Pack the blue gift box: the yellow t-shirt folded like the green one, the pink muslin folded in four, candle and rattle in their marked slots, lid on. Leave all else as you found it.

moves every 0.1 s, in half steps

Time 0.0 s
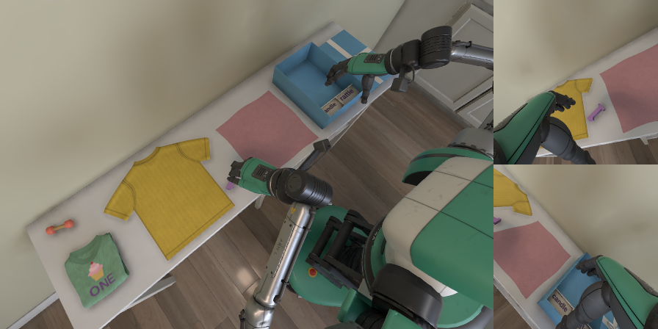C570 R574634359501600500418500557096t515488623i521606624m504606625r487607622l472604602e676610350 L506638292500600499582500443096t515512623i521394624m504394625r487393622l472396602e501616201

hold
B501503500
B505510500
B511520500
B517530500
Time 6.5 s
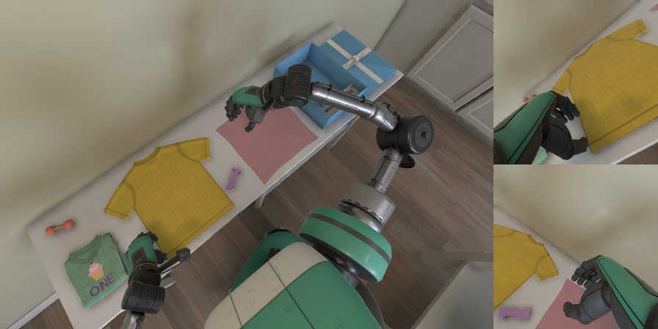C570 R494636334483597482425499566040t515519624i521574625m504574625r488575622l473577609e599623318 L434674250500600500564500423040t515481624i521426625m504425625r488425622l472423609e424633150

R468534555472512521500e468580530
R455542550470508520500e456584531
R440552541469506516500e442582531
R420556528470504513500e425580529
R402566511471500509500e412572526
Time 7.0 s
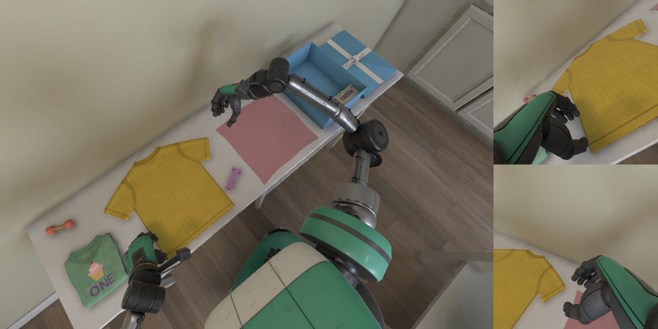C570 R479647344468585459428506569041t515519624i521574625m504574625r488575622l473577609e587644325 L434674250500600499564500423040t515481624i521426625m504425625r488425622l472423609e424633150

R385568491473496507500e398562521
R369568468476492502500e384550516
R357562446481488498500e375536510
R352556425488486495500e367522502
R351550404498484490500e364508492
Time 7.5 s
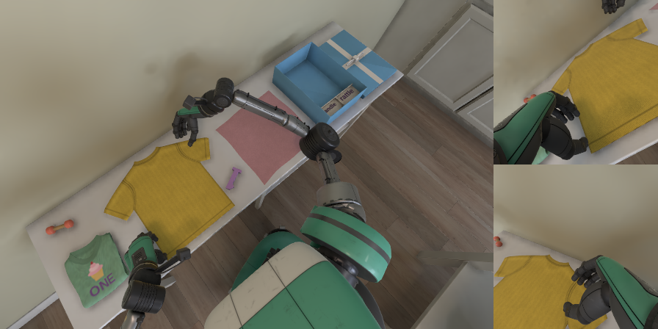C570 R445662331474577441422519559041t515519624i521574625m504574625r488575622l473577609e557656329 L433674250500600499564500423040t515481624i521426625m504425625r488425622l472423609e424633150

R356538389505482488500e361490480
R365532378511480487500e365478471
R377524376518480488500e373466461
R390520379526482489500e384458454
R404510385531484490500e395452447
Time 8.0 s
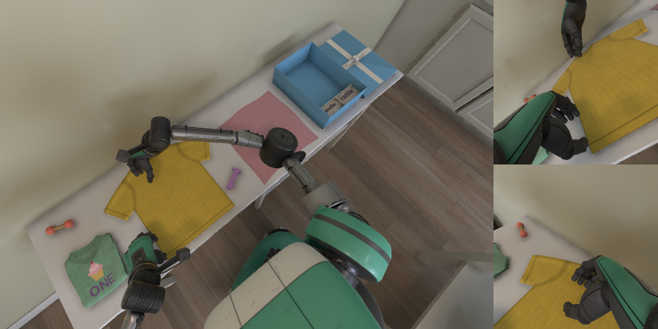C570 R414670302493587450415521548041t515519624i521574625m504574625r488575622l473577609e523649321 L433674250500600499564500423040t515481624i521426625m504425625r488425622l472423609e424633150

R419506394535486491500e406450443
R432502405537488493500e417448440
R441496420538490497500e432448440
R451492434537492499500e445452441
R460488446535494502500e456456445
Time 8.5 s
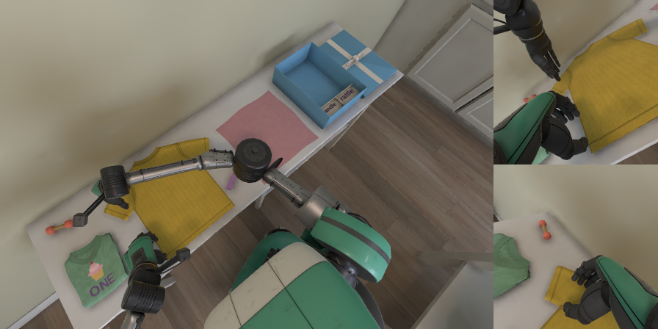C570 R399670282501598479411511544041t515519624i521574625m504574625r488575622l473577609e503636306 L433674250500600499564500423040t515481624i521426625m504425625r488425622l472423609e424633150

R469486456531494501500e465462451
R475488467527496502500e471468458
R480490476521498503500e477476466
R486488483515498503500
R493492489509498502500
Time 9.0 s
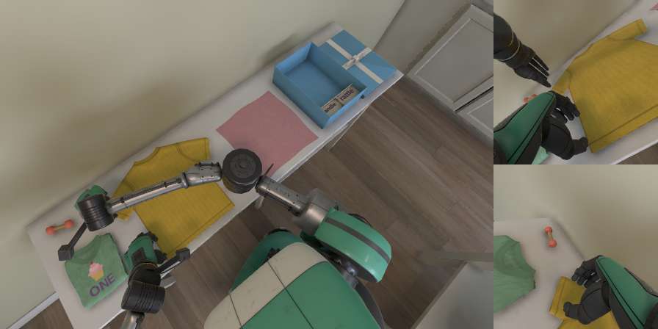C570 R394668275500600499410501543041t515519624i521574625m504574625r488575622l473577609e496629295 L433674250500600499564500423040t515481624i521426625m504425625r488425622l472423609e424633150

R497496495
hold
hold
hold
R500508500500498500500 L502504500
R500520502502496500500 L502510500502502500500
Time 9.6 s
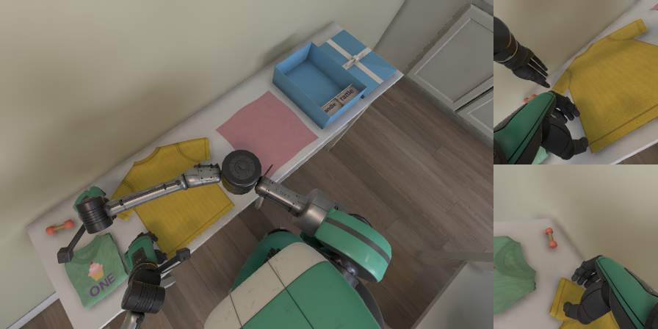C570 R393668275500600500409500542041t515519624i521574625m504574625r488575622l473577609e496629295 L434674250500600499564500423040t515481624i521426625m504425625r488425622l472423609e424633150

R499532504502494500500 L502518500
R497540505500494500500 L500522500
R495544505500492500500 L500522500
R495542505500492500500 L502522500
R497534503500494500500 L502518500
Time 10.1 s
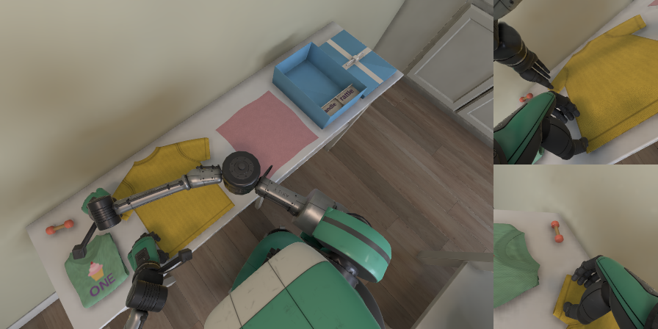C570 R392678276500600500407500537041t515519624i521574625m504574625r488575622l473577609e496634296 L434679250500600500564500423040t515481624i521426625m504425625r488425622l472423609e424635149

R499524502500496500500 L502512500
L500506500
hold
hold
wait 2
R500500500
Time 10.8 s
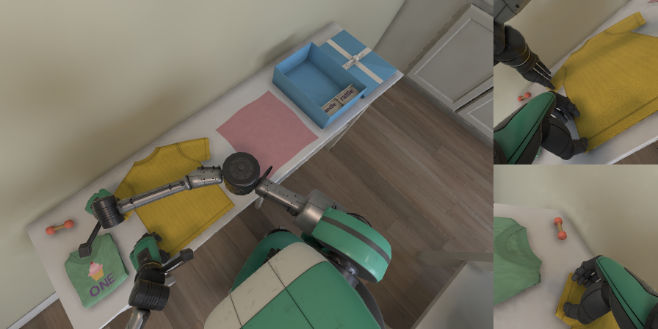C570 R392681277500600500406500535041t515519624i521574625m504574625r488575622l473577609e496636296 L434681250500600500564500423040t515481624i521426625m504425625r488425622l472423609e424636149

R500502500 L500502500
R501506498 L500504500
R501508498 L502506500
R500508500 L502506500
R500506500 L502508500
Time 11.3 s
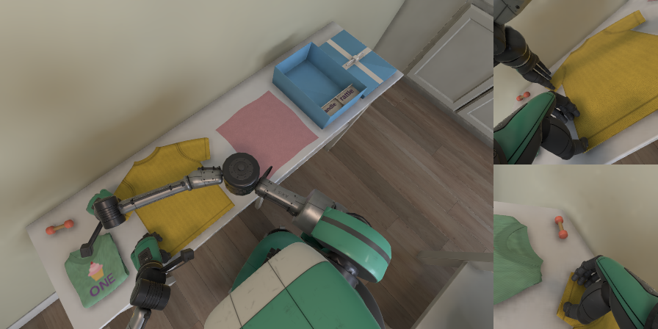C570 R392683277500600500406500535041t515519624i521574625m504574625r488575622l473577609e496637296 L434683250500600500564500423040t515481624i521426625m504425625r488425622l472423609e424637149

R500506500 L500508500
R502506500 L500506500
R502506500 L500506500
R500508500
R500508500t500503500i500497500m500498500r500497500l500498500 Lt500497500i500502500m500502500r500503500l500503500
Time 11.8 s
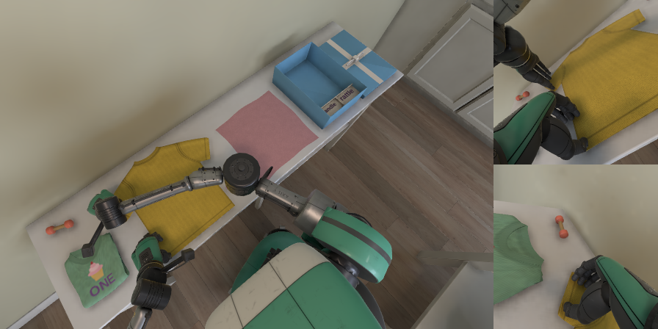C570 R392683277500600500406500535040t515519624i521574625m504574625r488575622l473577609e496637296 L434683250500600500564500423040t515481624i521426625m504425625r488425622l472423609e424637149

Rt501510498i500495499r500494500l500494500 L498506500t500494499i500503500m500501500r500506500l500506500
Rt502521495i500490498m500495499l500494500 L497506503t501483496i500509498m500504499
Rt503531490i500484496m500491497r500496500l500495500 Lt503472492i500515497m500507498r500504500l500504500
R502506500t502526491i500485497m500491498r500496500l500496500 L497504503t503471490i500516496m500509498r500503500
Rt502517494i500489498m500492499r500495500l500495500 L497504503t502480493i500513497m500508499r500504500l500504500
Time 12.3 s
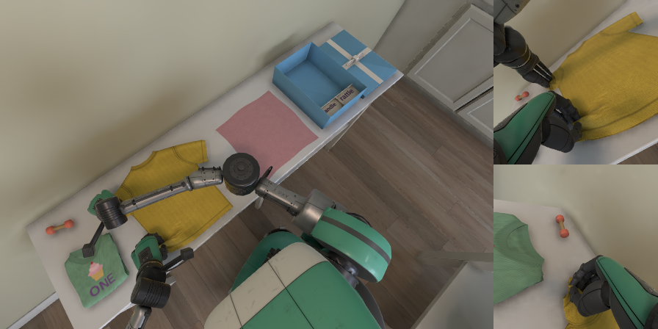C570 R392684276500600500406500535001t517547617i521561623m504564623r488567622l472569609e496637296 L433684251500600500564500423001t517453617i521439623m504435623r488432622l472430609e424637150

R504504499i499490498m500494500r500494500l500494500 Lt501489496i500510497m500507499r500505500l500505500
Rt501510496i499489497m500494499r500494500l500494500 L499504504t501489496i499511497m500506499r500505500l500506500
Ri499488496m500495499r500495500l500495500 L497504505500500498500t501489495i499512496m500505499r500505500l500505500
R500508502t501510496m500495499r500496500l500496500 L495506505t501488494i499513496m500505499r500505500l500504500
Rt501512495i500487496 Lt501487494i500514496l500503500
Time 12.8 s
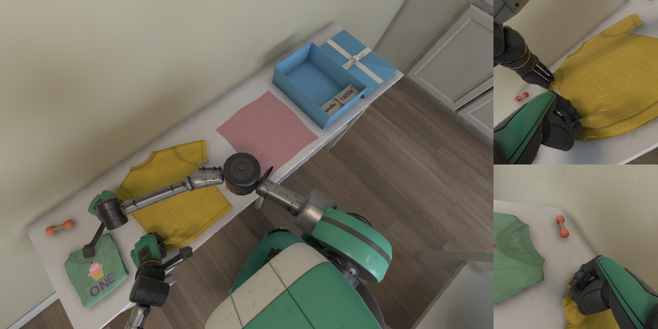C570 R392684276500600500406499535000t516547618i520561624m504559623r488559622l472561609e496637296 L433684252500600501563500423000t517453618i520440624m504441623r488440622l472438609e424637150

R502508501t502514494i500485495m500495499r500498500l500498500 L497506503t501486494m500504499
Rt502515493i500484495m500494499r500498500l500498500 L495506503t501485493i500515495m500505499r500502500l500503500
Rt502515492i499483494m500494498r500498500l500498500 L495508505t501484492i499516494r500502500
Rt502516492m501494498r500497500l500497500 L495508505t501483492m500504499r500503500l500503500
R502510501t502517492i499482494m501494498 Li499517494m500504499
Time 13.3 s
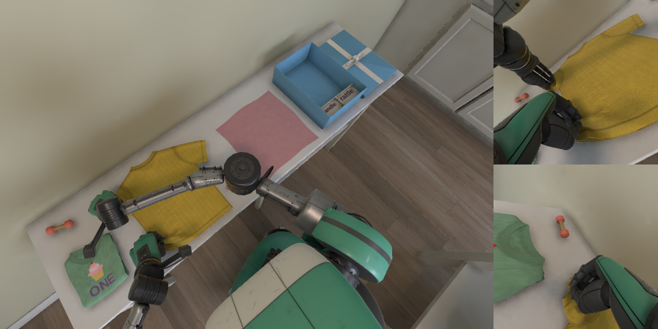C570 R393683276499600500406499535000t516548619i520560625m504556624r488556622l472557610e496637297 L432684252500600501563501423000t518452619i521440625m504444623r488444622l472442609e424638151

R502508501 L497506503
Rt503517491m500494497r500498500l501499500 L497506503t501482491i499518493m500504498r500502500l500501500
Rt503518491i499481493m500493498r500498500l501498500 Li498519493m501504499l500502500
Rm500493498r500498500
Rr500498500l500498500 Lt501481490
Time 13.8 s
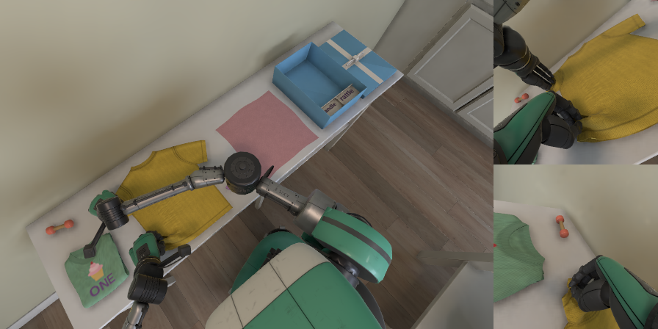C570 R393683276499600500406499535000t515550619i521558625m504554624r488553622l473555610e497637297 L432683253500600501563501423000t518453620i522440625m505446623r488446622l472444609e424638151

Rt504518490i499481492m500493497r500498500l500498500 Li498520492m500504498r500501500l500501500
Lt501480490
Ri498483493r500499500l500498500 Lm500505498r500501500l500501500
Rr500499500
Lt501480489r500501500l500501500
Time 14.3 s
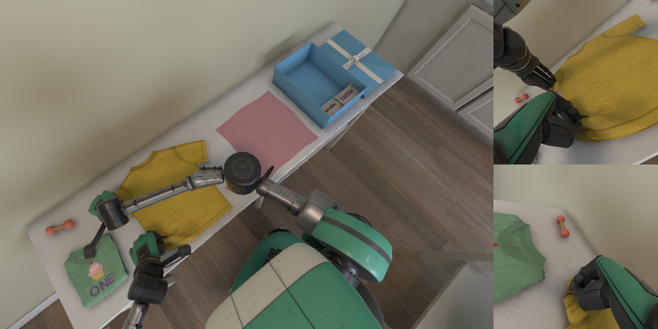C570 R393683276500600500406500535000t513553618i519555625m503552624r488551622l473552610e497637297 L432683253500600501563501423000t518452620i521440626m504446623r488447622l472446609e424638151

Rt505516491m501494497
Li498521492
R501504504 L498506500498500500500
R504494507498504500500 L498502500497500503500
R506482509494510501500 L500496500495498503500t502479489
R509468510492514502500 L502490501493498506500m500505498r500501500
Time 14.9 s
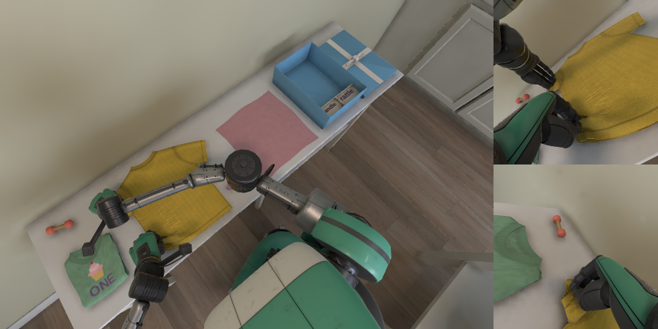C570 R394681277499600498408500539000t513552618i519556625m503552624r488550622l473552610e497637298 L432683253499600499564500423000t517452620i518440626m504446623r488448622l472446609e423637152

R511458510490514502500i501482492 L505484503492498508500
R515458513491514504500 L507480504492500508500i502522492l500501500
R516462515493514504500t501488506i502498500m501500502r500498500l500497500 L508482506494500508500i502522491
R513476511497510503500t501491506i501496500m501498502r500496500 L505490505495500505500m501506498
R505490505498504500500i501495500m500497501r500497500 Lt501479489i496522491m501506498r500501500l500501500
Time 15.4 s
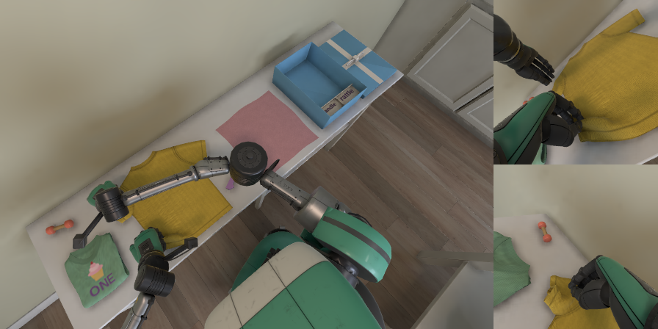C570 R397673280496600493412500548000t514550622i521556626m504551626r488548622l472550610e500634302 L433679254493600493564500423000t518451620i524441626m504447624r488449622l472447609e422635158

Rt501494503i500494499m500499500r500502500l500501500
Rt502504499i499490497m500496498l500504500 Lt501479488l500501500
R500498500t501497501i499494498m500499499 Lt501478488m500506497r500501500l500501500
Rt500495501i499495498 Li495523491
Ri499496499
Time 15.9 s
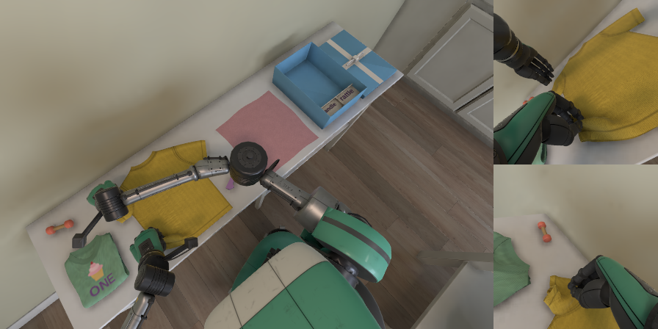C570 R397672280496600492412500548000t514549622i522555626m503550626r488551622l472553610e500634302 L433679254493600493564500423000t519451621i525441627m504448624r488450622l472448609e422635158

Rt500496501 Lm501506497r500501500l500501500
Rt500496501 Li495523490
R500502498500502500500t500495501i500497499m500501500r500501500l500501500 L500498500t501477487
R499502496502502500500t500492502i500500499m500503500r500503500l500502500
R499504494504504499500t500486502i501508501m499508501r500507500l500505500
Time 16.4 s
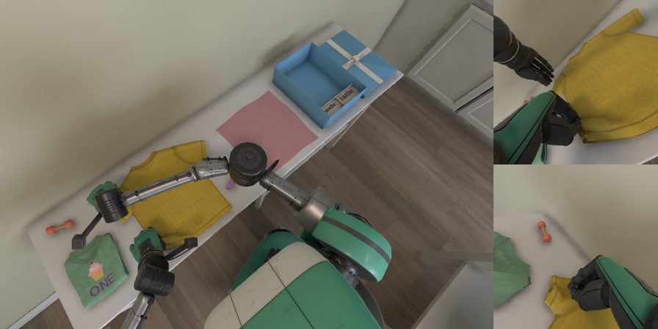C570 R396673279496600493413500549000t514545622i522555626m503552625r488553622l472555610e500634302 L433679254493600493564500423000t517451621i518440627m504448624r488451622l472449609e422635158

R497502495504506501500t500489502i500503500m500505500r500504500l500503500
R496502493504506501500t500490501i500506500m500508500r500507500l500507500
R497502495504506499500t500497501i499500499m501503500r500503500l500504500
R497504495504506499500t500493500i499506499m500507500r500508500l501506500
R497504495504508499500t500498500i499502499m500502500r500503500l500503500
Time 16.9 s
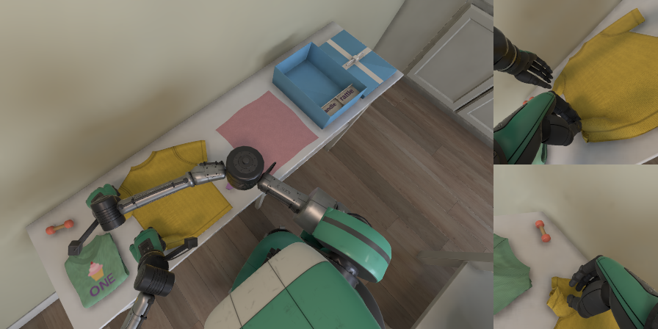C570 R395674278496600497416498554015t514532624i521562626m504562626r488562622l473563610e498633299 L433679254493600493564500423000t517451621i518440627m504448624r488451622l472449609e422635158

R496504493504508499500t501493500i500507500m500507500r500507500l500507500
R496504493504506499500t501498500i500502500m500502500r500502500l500503500
R496504493504506499500t501494501i500506500m501507500r500507500l500507500
R497504495504506499500t500498501i500501500m500502500r500502500l500502500
R496502493504506499500t500493501i500506500m500506500r500507500l500507500
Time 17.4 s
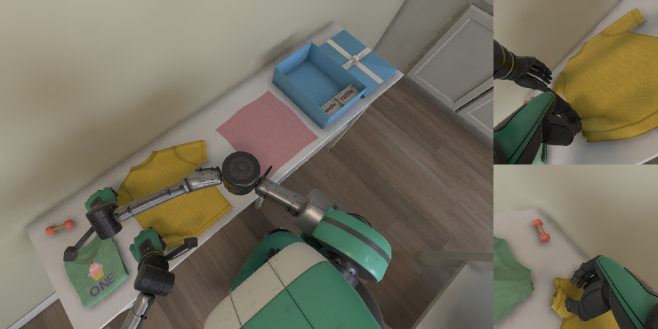C570 R394675277497600500419497559027t515526625i521568626m504568626r488569622l472570610e496633295 L433679254493600493564500423000t517451621i518440627m504448624r488451622l472449609e422635158

R498504492504506499500t500499500i500501500m500501500r500501500l500501500
R499506494502508500500t500494500i500506500m500506500r500506500l500506499
R497510495502506501500t500500499i499500500m500500499r500500499l500500499
R497516495502506501500t500495500i500505500m500505500r500505500l500506500
R497522497502506501500t500499500i500501500m500501500r500501500l500501500
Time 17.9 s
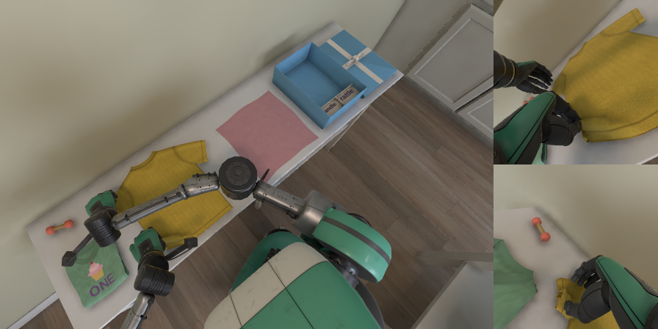C570 R394678275497600503422496563038t515521624i521573626m504574625r488574622l472576609e494634292 L433679254493600493564500423000t517451621i518440627m504448624r488451622l472449609e422635158

R500522498t500494500i500506500m500506500r500506500l500506500
R500516498502502501500t500494500i500505500m500505500r500505500l500505500
R500508498
hold
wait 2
R500500500
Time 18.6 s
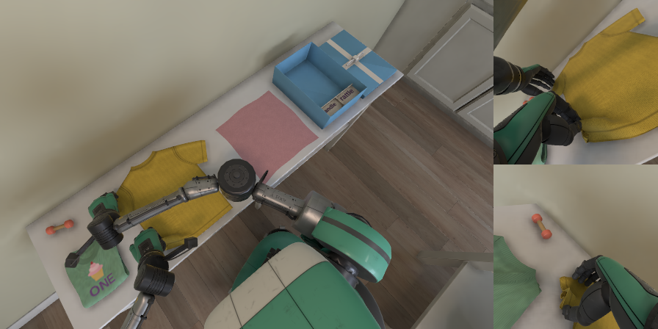C570 R393681275496600504424495564050t515514625i521579626m504579625r488579622l472582609e493635291 L433679254493600493564500423000t517451621i518440627m504448624r488451622l472449609e422635158

R500504500
R500506500
R500508502
R500508502
R500508500
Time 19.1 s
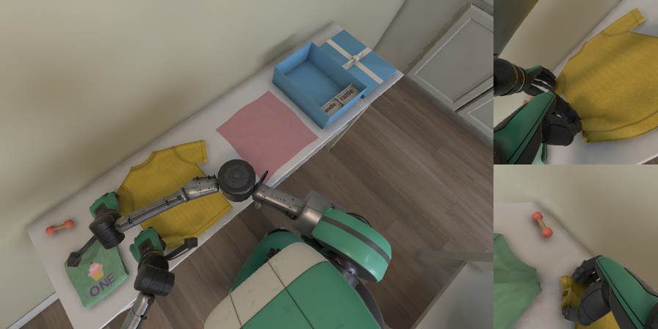C570 R393683275496600504424495564050t515514625i521579626m504579625r488579622l472582609e493636291 L433679254493600493564500423000t517451621i518440627m504448624r488451622l472449609e422635158

R500508500
R502508500
R502508500
R500510500
Rt500502500i500499500m500499500r500499500l500498500
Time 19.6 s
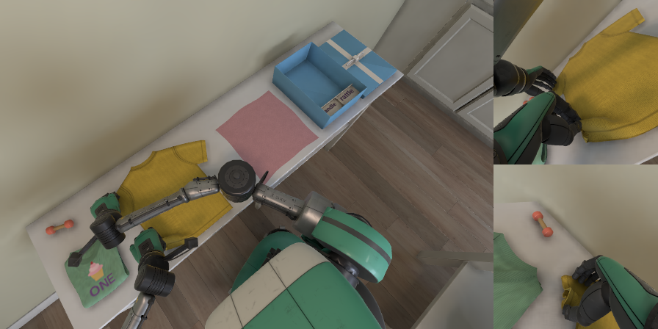C570 R393683275496600503424495564049t515515624i521579626m504579625r488579622l472582609e493637291 L433679254493600493564500423000t517451621i518440627m504448624r488451622l472449609e422635158

R500508500t501502500
Rr500496500l500496500
Rt501508499i500496499m500498499r500494500l500495500
Rt501515498i500493499m500497499
Rt502519497i500491498m500496499r500497500l500497500
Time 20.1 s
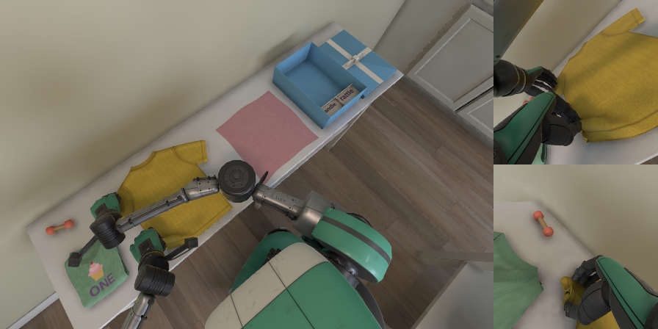C570 R393683275496600503423495564036t515524623i521573625m504576624r488573622l472575609e493637291 L433679254493600493564500423000t517451621i518440627m504448624r488451622l472449609e422635158

Rt501516498i500492499m500496500r500497500l500497500
R500506502t501511498i500494499m500495500r500496500l500496500 L500500500
R500506500500502502500t500507499i500495500m500494500r500495500l500495500
R502506500t500505499i500495500m500494500r500495500l500495500
R501506498500500500500t500504499i500495499m500495500r500495500l500495500
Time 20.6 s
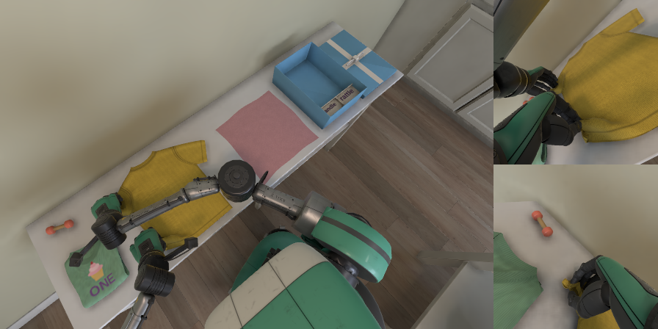C570 R393684275495600504424494565012t516539621i521563624m504568624r488567622l472569609e493637291 L433679254493600493564500423000t517451621i518440627m504448624r488451622l472449609e422635158

Ri500495499m500496500r500495500l500495500
R502508500500500500500t500504499i500496499m500497500
R502508500
R502508500500500502500t501504499i500497500m500498500r500498500l501498500
Rt501504499m500498500r500498500
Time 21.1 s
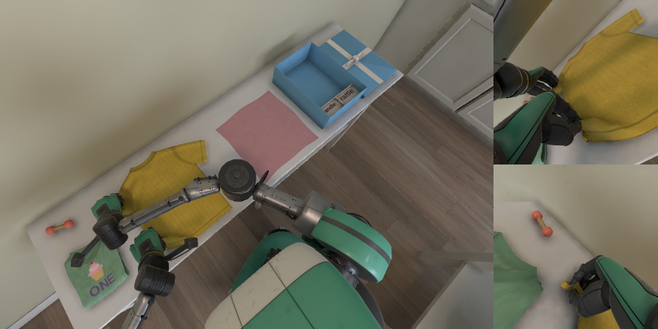C570 R393684275494600505424492565006t516541621i521560623m504563623r488562622l472564609e494637292 L433679254493600493564500423000t517451621i518440627m504448624r488451622l472449609e422635158

Ri499497500r500498500l500498500
R500510498502500500500t501505499i499496500m500498501r500498500l500498500
hold
R502508500t501506498i500496499m500498500r500498500l500498500
R502510500500500500500t501507498i500495499m500497500r500498500l500498500
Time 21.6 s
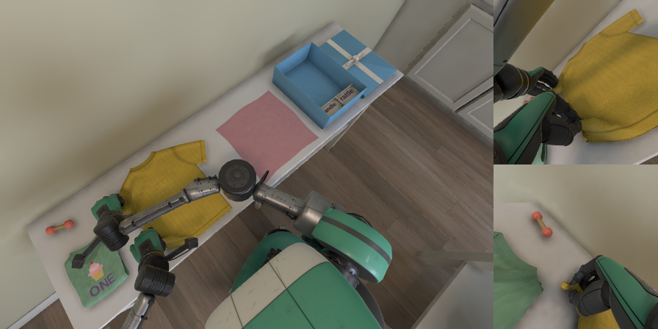C570 R393684275493600506424490564005t516541621i520559624m504562624r488560622l472561609e494637292 L433679254493600493564500423000t517451621i518440627m504448624r488451622l472449609e422635158

Rr500498500
R502510500500500502500l500499500
Rt501508497i500494498m500497499r500498500l500498500
R502510500502500500500i500493498
R500508500502500500500
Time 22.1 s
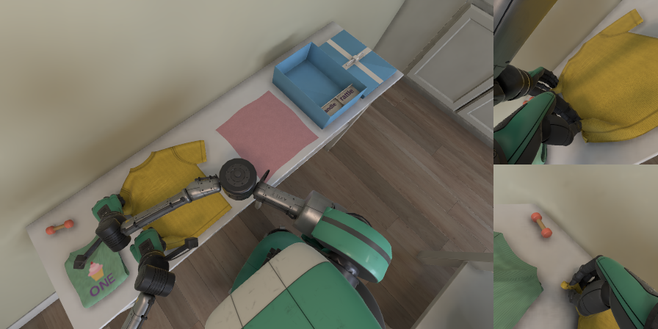C570 R393684275491599508424488564003t516541621i521559625m504560624r488557622l472558609e494638293 L433679254493600493564500423000t517451621i518440627m504448624r488451622l472449609e422635158

hold
R500510500500500500500
hold
hold
R500508500
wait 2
R502500501498500500500
R505490505496502501500
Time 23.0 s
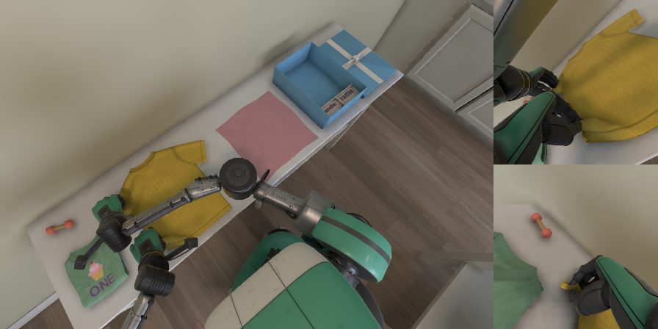C570 R393684275490599507424488564003t516541622i521559625m504560624r488556622l472558609e494638293 L433679254493600493564500423000t517451621i518440627m504448624r488451622l472449609e422635158

R508476508492504502500t501509497r500499500
R513462509491506504500
R515458511491506504500 L502494501499500502500
R518460514493506504500m501497500l500499500 L505490503497500505500
R518462516491506504500 L505486505494500508500
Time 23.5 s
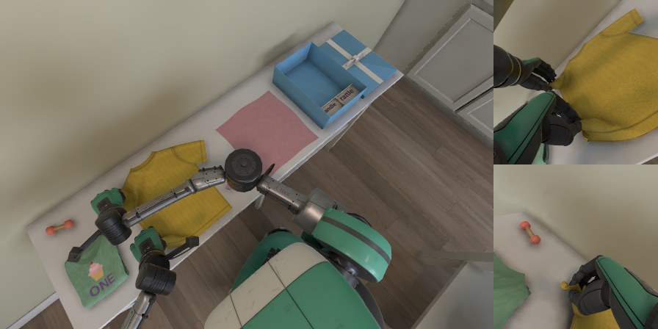C570 R397675278487599501428490569003t516541622i521559625m504559624r488556622l472558609e497635298 L433678254491599492564500423000t517451621i518440627m504448624r488451622l472449609e422634159

R521466518491506504500i499492498 L507484504494500510500
R523468519491506506500m500497499r500499500 L510484506494500510500
R526472522493506506500t501510497e524488531 L510486506494500508500
R528472522493506504500i500492497m500497499l500499500 L513488509493500506500
R528476524493506504500t501511496r500499500 L513490509493500506500
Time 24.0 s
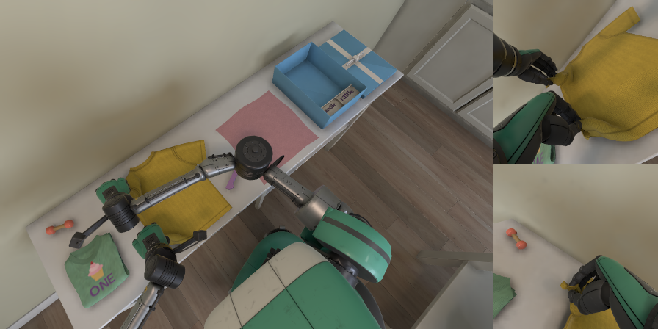C570 R402667283483598495432492573003t516541623i521558625m504559625r488555622l472557609e503633306 L435674256484598486564500423000t517451621i518440627m504448624r488451622l472449609e422631165

R530478523491506504500i500491497m500496499l500499500 L513492511496500507500
R531482527491506504500t501511496 L513494511496500507500
R533484527491506506500 L515494511495500505500
R531488525493504506500r500499500l500499500 L515496511495500505500
R526492521495504503500t501512496 L513496509495500505500
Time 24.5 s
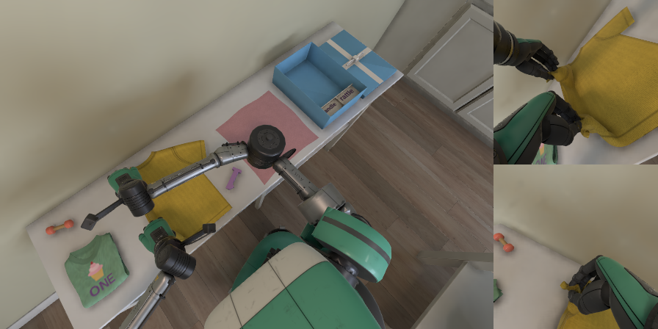C570 R410663289477597489436494577003t516541623i521558625m504558625r488554622l472556609e512634314 L438673258479596482564500423000t517451621i518440627m504448624r488451622l472449609e422629173

R518494514496502501500 L508498506
R510498508498502500500 L505498503
Rm500496498
Rt501512495m500495498
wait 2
R507500504497500503500i499490497 L502500501499500502500
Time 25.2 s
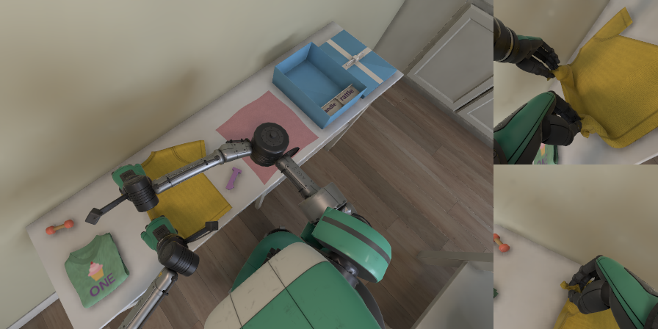C570 R412663291477596488437494578002t516541623i521559625m504558625r488554622l472555609e514634316 L439673259478596481564500423000t517451621i518440627m504448624r488451622l472449609e422629175

R513502509493500506500r500499500 L505502505497500505500
R521504518488502511500e537510526 L510502508495502505500
R524504521487502513500l500499500 L513502509495502505500
R526506522485502514500 L512502507496500507500
R526508522485502514500 L512502507494500508500
